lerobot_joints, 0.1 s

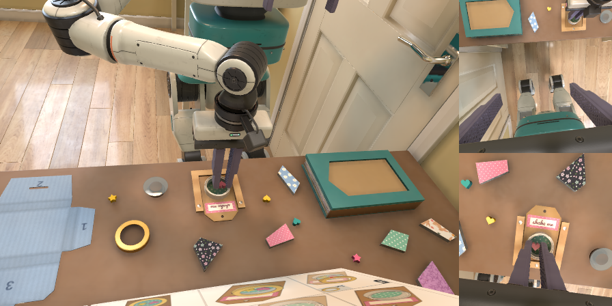R joints 80 32 -79 87 -99 95 59, 511 -157 31, 0 0 -100, -9 -100 0, 15. L joints 134 17 -90 97 -47 97 -97, 319 20 310, 0 0 -100, 0 -100 0, 128. Torso joints 286. Camera 869 -306 509, -64 28 -71, 26 96 13
{"right_j1.pos": 79.6, "right_j2.pos": 31.8, "right_j3.pos": -78.6, "right_j4.pos": 87.0, "right_j5.pos": -98.9, "right_j6.pos": 95.2, "right_j7.pos": 59.2, "right_grip.pos": 12, "left_j1.pos": 133.6, "left_j2.pos": 16.9, "left_j3.pos": -89.7, "left_j4.pos": 97.1, "left_j5.pos": -46.8, "left_j6.pos": 97.1, "left_j7.pos": -96.8, "left_grip.pos": 100, "t1.pos": 285.7}

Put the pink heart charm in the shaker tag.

{"right_j1.pos": 79.5, "right_j2.pos": 31.8, "right_j3.pos": -78.7, "right_j4.pos": 87.0, "right_j5.pos": -98.9, "right_j6.pos": 95.1, "right_j7.pos": 59.2, "right_grip.pos": 23, "left_j1.pos": 133.6, "left_j2.pos": 16.9, "left_j3.pos": -89.7, "left_j4.pos": 97.1, "left_j5.pos": -46.8, "left_j6.pos": 97.1, "left_j7.pos": -96.8, "left_grip.pos": 100, "t1.pos": 285.7}
